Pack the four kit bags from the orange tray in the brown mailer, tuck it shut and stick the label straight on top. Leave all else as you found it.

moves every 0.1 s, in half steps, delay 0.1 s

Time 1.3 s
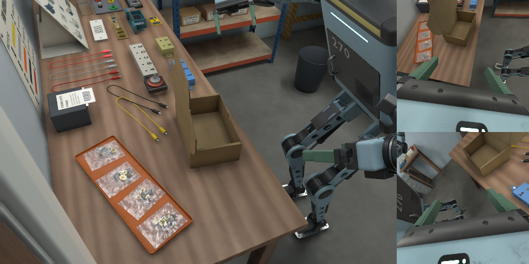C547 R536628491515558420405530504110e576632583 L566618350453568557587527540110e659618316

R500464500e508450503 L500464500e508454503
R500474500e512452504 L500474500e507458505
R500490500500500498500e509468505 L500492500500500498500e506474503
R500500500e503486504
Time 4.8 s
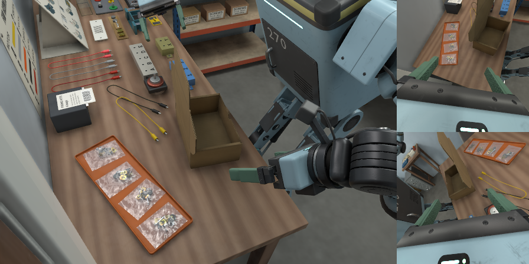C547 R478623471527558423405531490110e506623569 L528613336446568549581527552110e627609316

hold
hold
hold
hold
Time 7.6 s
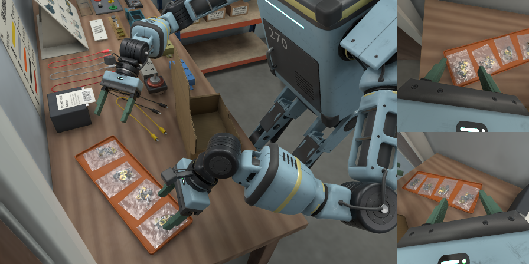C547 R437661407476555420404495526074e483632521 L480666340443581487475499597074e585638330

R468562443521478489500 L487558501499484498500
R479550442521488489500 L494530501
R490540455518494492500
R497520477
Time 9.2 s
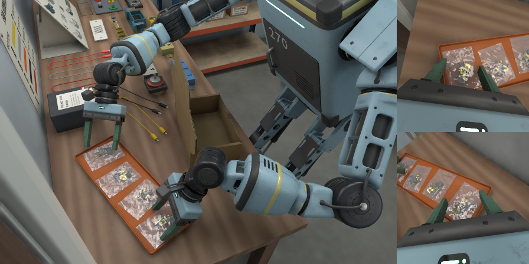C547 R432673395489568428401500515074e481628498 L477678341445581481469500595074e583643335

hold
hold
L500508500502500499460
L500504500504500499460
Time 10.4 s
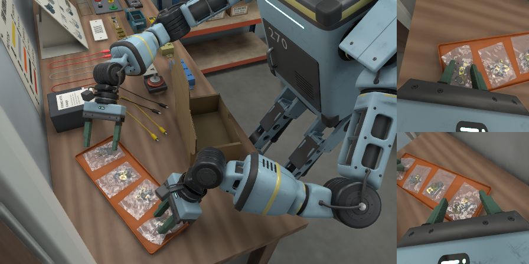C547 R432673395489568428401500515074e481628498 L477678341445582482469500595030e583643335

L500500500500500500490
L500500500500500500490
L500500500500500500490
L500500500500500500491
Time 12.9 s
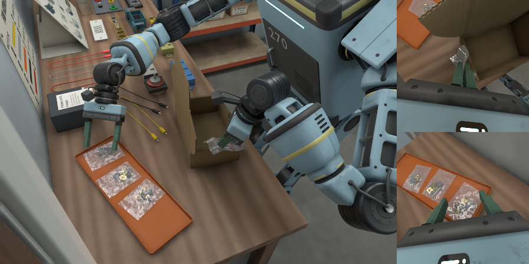C547 R432673395489568428401500515074e481628498 L516651389462592514540502592004e581636330

L469550589504514511500
L470566575503510507500
L478580548500506500500
L486582525497504493500
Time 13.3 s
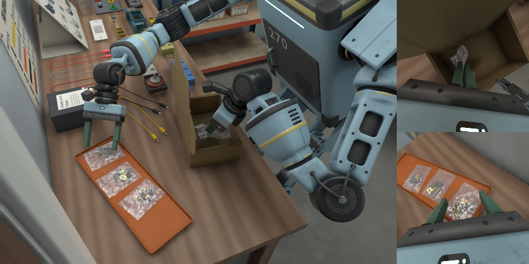C547 R432673395489568428401500515074e481628498 L510663407459589519548504587004e575645340

L494570509498500491500
L495550503497500493500
L498528501499500496500
hold
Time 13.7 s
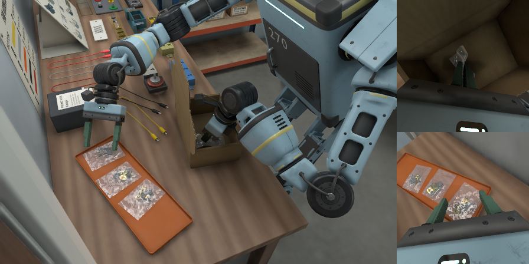C547 R432673395489568428401500515074e481628498 L508677410464592518549503587004e576648343

hold
hold
hold
hold
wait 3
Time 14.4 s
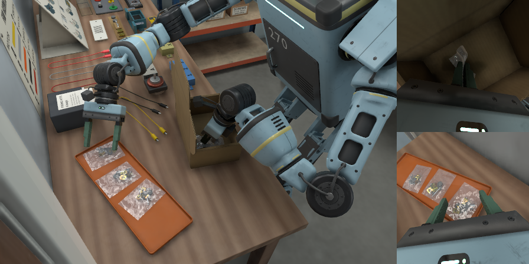C547 R432673395489568428401500515074e481628498 L508677410464592518549503587004e576648343

hold
R500502500 L500500500498500500524
R500518498
R502534499
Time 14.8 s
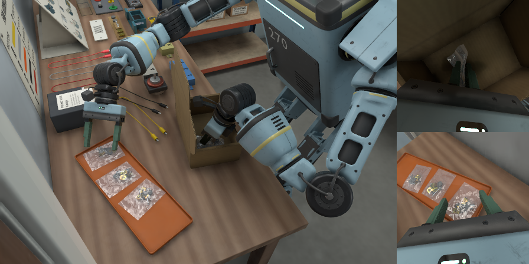C547 R432675395489568428401500515074e482628498 L508677410464592517549503587026e576648343

R502534499
R500522500
R500512500
hold
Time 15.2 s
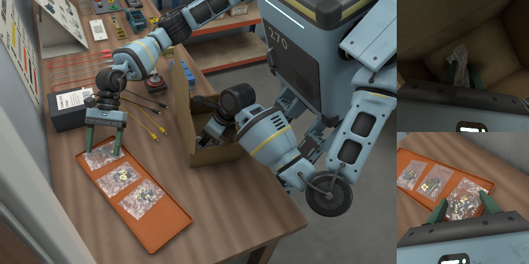C547 R432679394489568428401500515074e483630496 L508677410464592517549503587028e576648343

hold
hold
R500506500502500499490
R500504502502500499490
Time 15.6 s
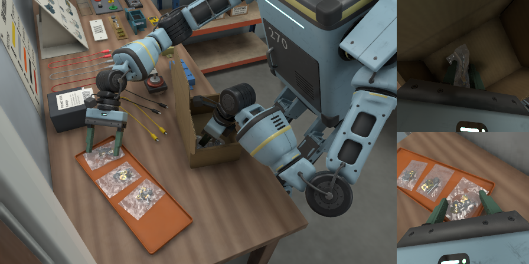C547 R432679394489568428401500515073e483630496 L508677410464592517549503587028e576648344

R500504502502500499490
R500504502500500500490
R500504500500500500490
R500504502502500500490 L500500500
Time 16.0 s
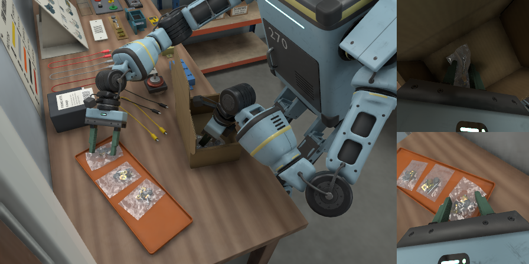C547 R432679394489568427401500515054e483630496 L508677410464592517549503587028e576648344

R500504502502500500490
R500504502502500500490
R500504500500500498490
R500504500500500498490
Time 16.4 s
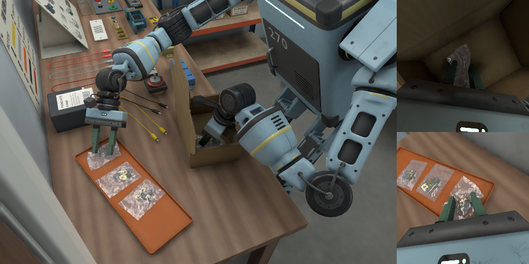C547 R432679394489568428401500514035e483630496 L508677410464592517549503587028e576648343

R500506500502500500490
R502506500502500500490
R502504500500500500490
R500506502500500500491
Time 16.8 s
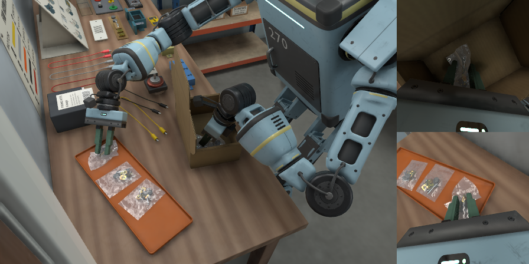C547 R432679394489568428401500515018e483630496 L508677410464592517549503587028e576648344

R500506502502500499491
R500506502502500499494
R500506500502500500495
hold
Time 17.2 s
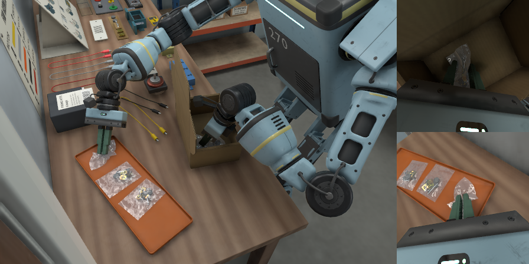C547 R432679394489568428401500515004e483630496 L508677410464592517549503587028e576648344

hold
hold
R511480521502500499506 L499466494504504509540
R525454543505500497500 L502432484508508516540
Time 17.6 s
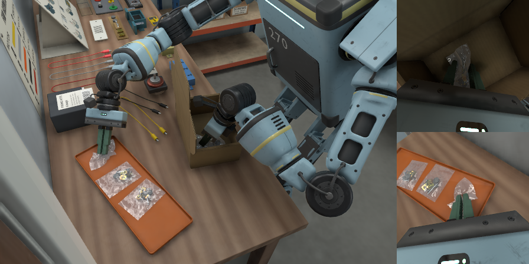C547 R433678396490569428401500515004e482630499 L508674409462591518550503586036e576648342

R532430557504498499500 L505410470508508518538
R539422562507498497500 L508410457508506516500
R540418565507498497500 L515432434509500512500
R541418563507500497500 L520458412508494508500e583450435
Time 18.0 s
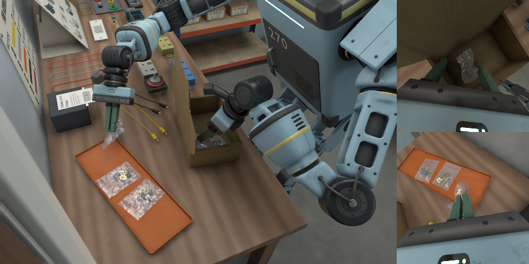C547 R440662409490572431401501514004e479624517 L510657400452584526553504585074e584640332

R541418561507500496500 L522482398507488506500e596446440
R541418561507502496500 L514494395505486503500e598448451
R543422563507502496500 L503500392505486503500
R544422566509502496500 L488500394505486505500
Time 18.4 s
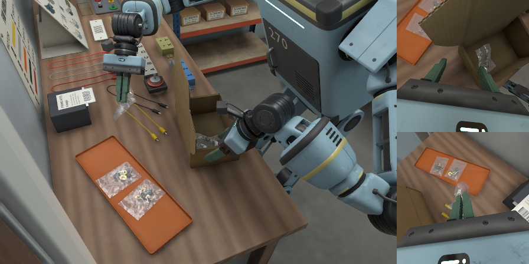C547 R449645422491575435401502516004e478616531 L513654377447581525544501590074e604628321

R547430571509504496500 L468502398506488508500
R549432573509506496500e510454562 L448504406506490510500
R553440574511506496500e513454560 L427512425504490509500
R558444575513504497500 L412520447504490509500
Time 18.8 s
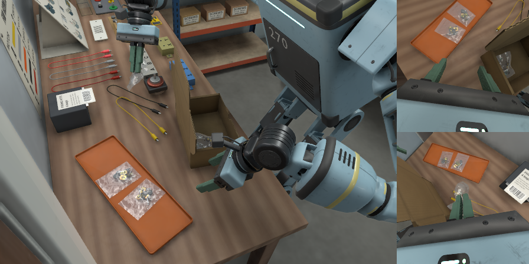C547 R459630438490580441402503521004e480606544 L502655357441577524537500593074e607625319

R568450569515502495500 L405530476504490509500
R578452563519500496500 L402538500504490509500
R591460552524496495500 L401546518503492507500
R598472537526492496500 L408550526501496504500
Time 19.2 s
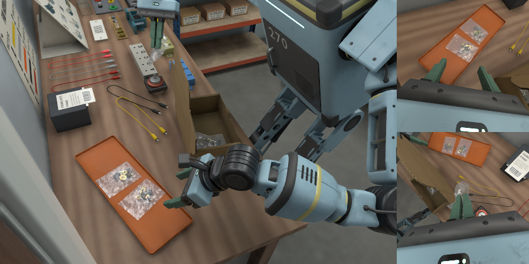C547 R476620451492587452402503521004e482599550 L481663355435572522531499595074e592635326

R605486516528490496500 L416554526499498504500
R605502498527490498500e466474433 L429554520
R593526472520490501500e464490416 L449544517
R577546450512490501500e468508406 L462530514500500502500
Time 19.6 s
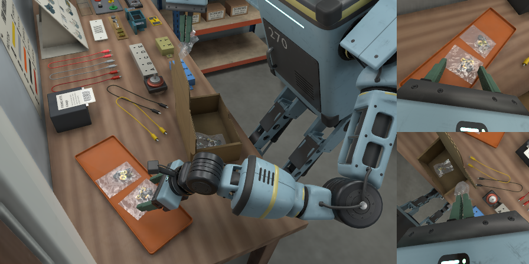C547 R497620451495595468401500515004e476595538 L466674359433571522530499595074e579641335

R558562438 L479516510
R542572434500496502500 L493506504
R529580437496498501500
R518586439493502503500
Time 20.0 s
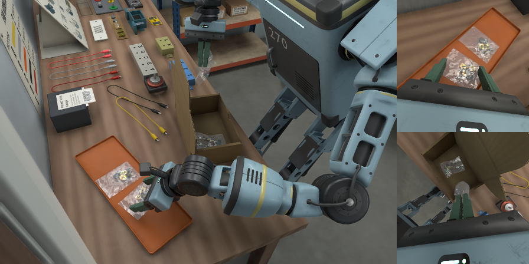C547 R507636437496595469401499511004e473603520 L463676360433571522530500595074e577641336

R508592448493506503500
R500598457493508503500
R491602467493512503500e517560496
R487602474493516503500e520558503
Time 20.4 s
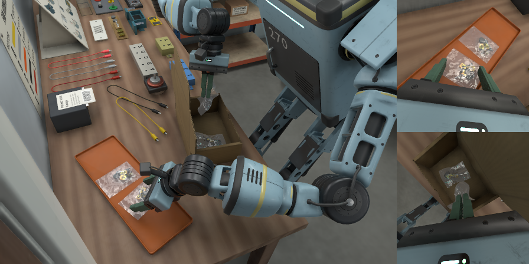C547 R508657428492593465401498517004e476616514 L463676360433571522530500595074e577642336

R486598480496516501500e522554503
R485588484498516501500
R489568487500512500500
R496548489500508500500
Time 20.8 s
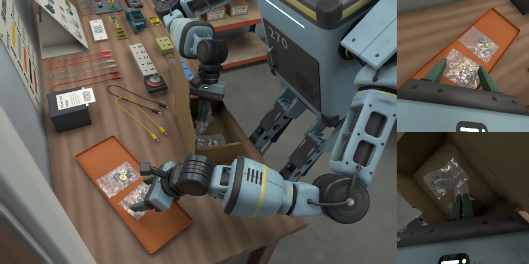C547 R506676424488593465404498527004e480627514 L463676360433571522530500595074e577641336

R497524493500504500500
R499508498
hold
hold
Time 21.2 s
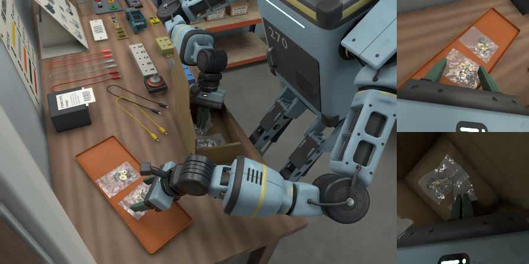C547 R506678423487593465404497529004e481629513 L463676361433571522530500595074e577641336

hold
hold
hold
hold
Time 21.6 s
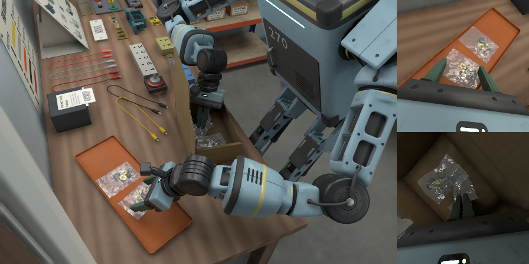C547 R506679423487593465404498529004e481629513 L463676361433571522530500595074e577641336

hold
hold
hold
R500500500500502500506
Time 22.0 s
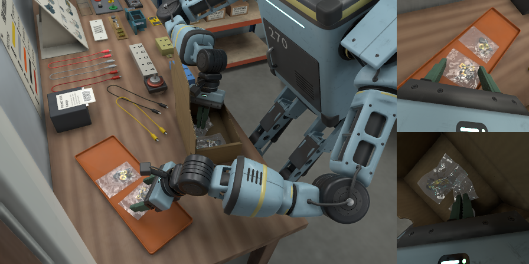C547 R506679423487593465404498529003e481629513 L463676361433571522530500595074e577641336

R500500500500500500525 L500502500500500500460
L500510500500500500460
L500516500500500500460
L500512500500500500460
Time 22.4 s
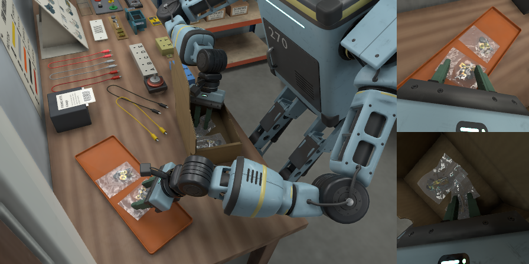C547 R506679423487593465404498529028e481629513 L463678361433571522530500595043e577642337

L500504498498500500490
L500502498498500500490
L500502498500500500490
L500500500500500500490
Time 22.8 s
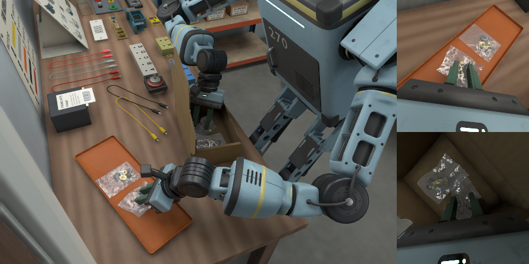C547 R506679423487593465404497529028e481629513 L463678361433571522531500595010e577642337

L500500498500498500495
L500500500500500500494
L500502500500500500495
hold
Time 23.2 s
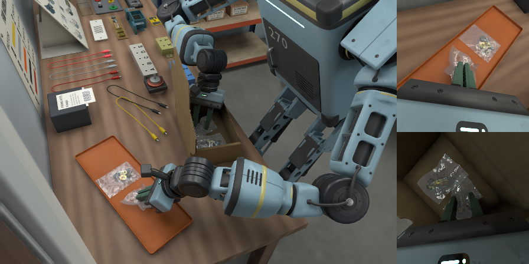C547 R506679423487593465404497529028e481629513 L463678360433571521530500595003e577642337

hold
L500502500
R500498500500500500512 L502500499500500498497
R501476502493494503500 L520484492499504498500
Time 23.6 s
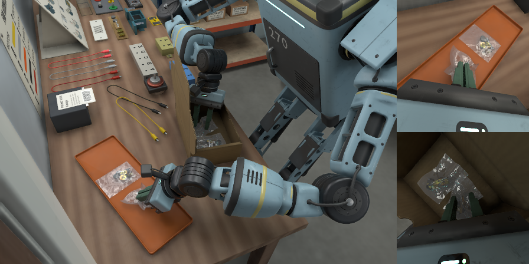C547 R506678423487593465404498529038e481629513 L464678360433571521530500595002e577642337

R504446507483486504500 L545462482499508498500
R503424515478478505500 L566442474499512498506
R501414521479472503500e484448560 L580434474499516496500
R503416530490468500500 L588436475498516491500
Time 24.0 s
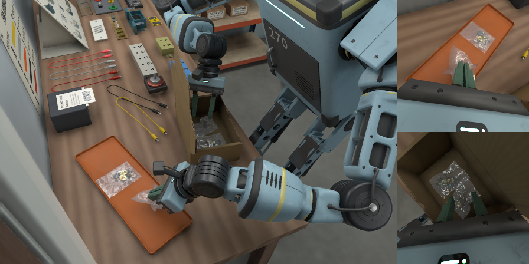C547 R506664426491587451401498515040e479621523 L477667355436573525537501593002e588636328

R505420540501466496500 L593440479496516489500
R498424551507464496500 L598446492496516489500e567442458
R487428563509466496500 L603458510494516488500e569442467
R476444577505468497500 L602466530495514486500
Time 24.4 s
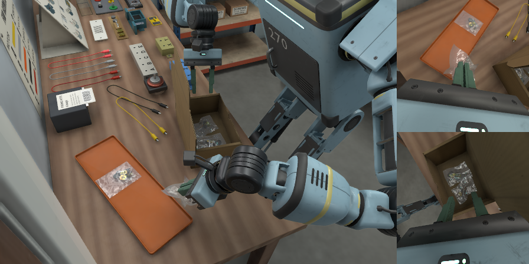C547 R505647437505588453401500489040e477607536 L498656353445578529547501588002e602624319

R465464586499470496500 L600472548495514486500
R462490592495478495500 L591482568494514488500
R461506596495486497500 L577484584496514491500
R466512595494496499500 L549490598499516494500
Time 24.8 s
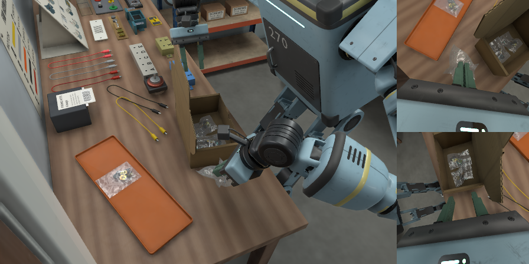C547 R497643456516586452404503473040e489600560 L517651366454584531556500583002e611618317

R469504589494504501500 L522494608500520498500
R480500561498506501500 L494502612501520502500
R492500525 L476510611503518503500
L465520607501518502500
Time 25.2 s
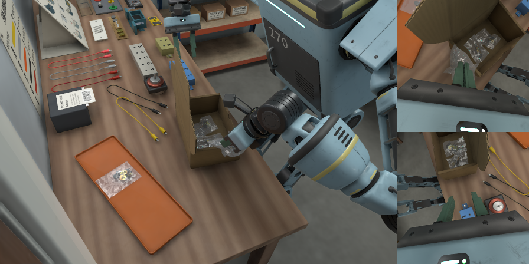C547 R493644470514585449403501475040e501596573 L518651390459583537567500574002e597629322

R500502498500500500500 L460530600500516502500
R500500500 L460544593496514499500
L463558586495512497500
L471566573495508497500
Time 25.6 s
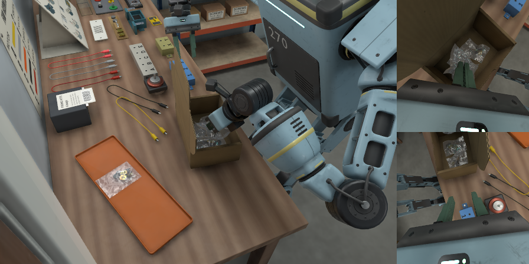C547 R493644470514585449403501475040e501596573 L510660411464584540575501566002e579640335

L478570559493506494500e460530546
L488562540e476522533
L494548527497500497500
L499528514
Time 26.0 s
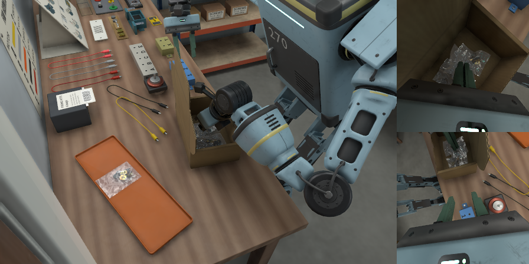C547 R493644469514585449403501475040e501597573 L506674421467587537577501564002e573646343

hold
hold
hold
hold
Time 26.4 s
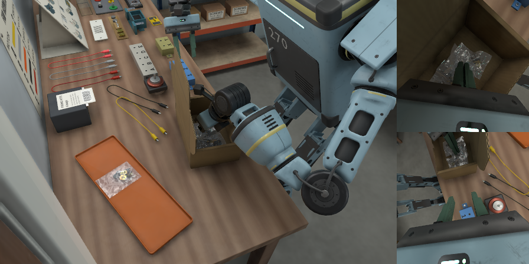C547 R493644469514585449403501475040e501597573 L506675421467587537576501565002e573646343

hold
L501494496501502502540
L502484490504506507540
L506472483508508510540
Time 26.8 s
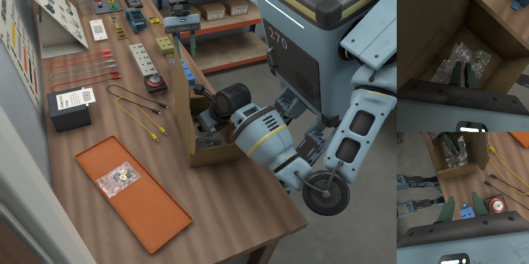C547 R493644469514585449403501475040e501597573 L507673420466586539578502563024e574646342

L509462471507510512540
L513448452509510514535
L518438430511508515500
L528442416510504511500
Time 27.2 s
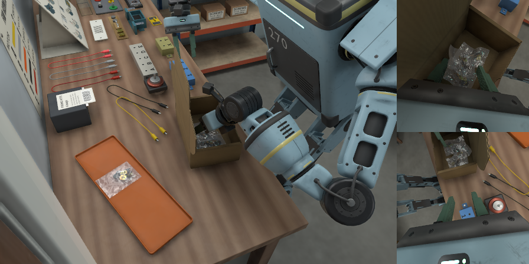C547 R493644469514585449403501475040e501597573 L510662410461579547581506558074e584639331

L534450409506500508500
L533462405505496505500
L526472399504494501500
L512482394506492499500
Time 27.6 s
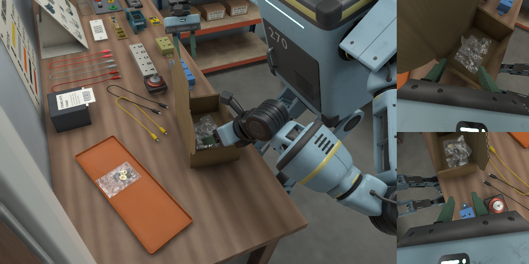C547 R493644469514585449403501475040e501597573 L516654389457576549580506560074e603626320

L494490392506490501500
L468500398507490504500
L446506407509490504500
L426508423511492505500e468516505
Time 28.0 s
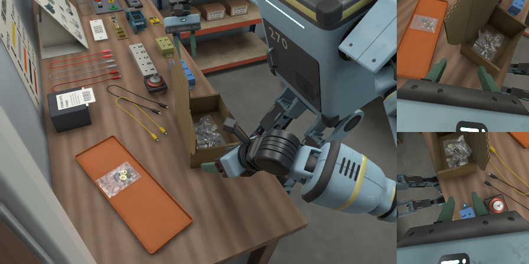C547 R493644469514585449403501476040e501597573 L510653367452572551575504566074e611620317

L412510436513494507500
L401510456513496507500
L394512477511496507500
L391514501511498507500
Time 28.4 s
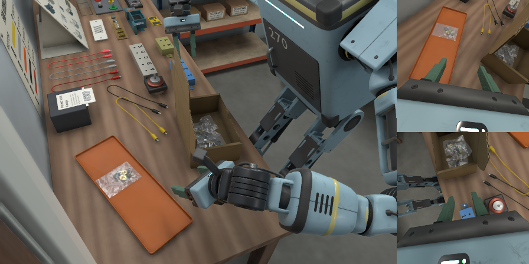C547 R493644469514585449403501475040e501597573 L489656357447564555573501569074e595627321

L393520520509500506500
L397526537505500505500
L404534549503498503500
L409542555503498503500
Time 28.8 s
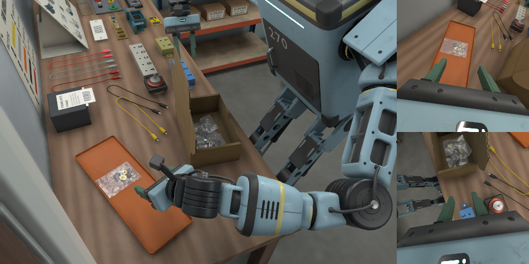C547 R493644469514585449403501475040e501597573 L467661364445559559573500568074e575633331

L413550554
L424554546501498502500
L435552540501496502500
L450544531
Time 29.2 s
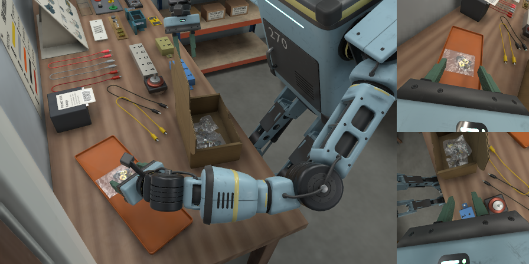C547 R493644469514585449403501475040e501597573 L451672374443557560572499569074e559636344

L464532522500496502500
L481518512
hold
hold
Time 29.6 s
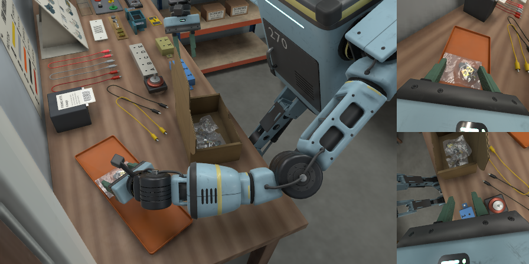C547 R493644469514585449403501475040e501597573 L446676377442556559571500570074e555637349

hold
L500510500500500500460
L500516500500500500460
L500512500500500500460
L500504500500500500490
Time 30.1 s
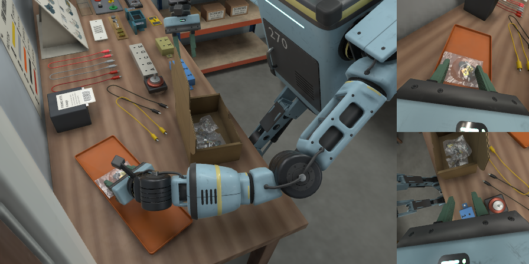C547 R493644469514585449403501475040e501597573 L446678377442556559571500570046e555637349

L500502500500500500490
L500502500500500500490
L500502500500500500490
L500502500500500500490
